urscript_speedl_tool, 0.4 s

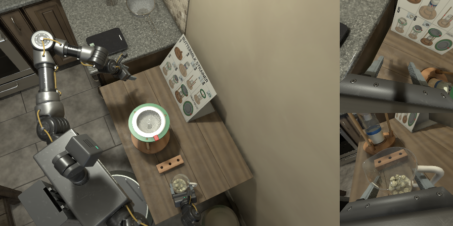R 95 1518 233, -20 53 82, 97 0 24, 84. L -179 1355 801, 43 84 32, 59 0 -80, 68. Base. Camera 1592, 3 92 39, 100 -3 0

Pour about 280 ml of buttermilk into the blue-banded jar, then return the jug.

speedl(in_tool([0.000, 0.000, 0.000, 0.00, 0.00, 0.00]), a=5) # right
rq_move(6) # right
speedl(in_tool([0.000, 0.000, 0.000, 0.00, 0.00, 0.00]), a=5) # left
rq_move(97) # left
set_base([0.000, 0.000, 0.000])
